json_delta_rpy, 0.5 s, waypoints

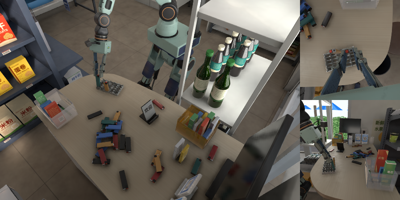R 532 -28 101, 41 20 -89, 42 -91 -1, 22. Base. Camera 874 769 866, -43 -47 -77, -74 67 0

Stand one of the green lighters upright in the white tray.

{"arm": {"position": {"x": -1.9, "y": 0.3, "z": -5.8}, "rotation": {"roll": -0.1, "pitch": 0.2, "yaw": 0.0}, "grip": 0.10}}
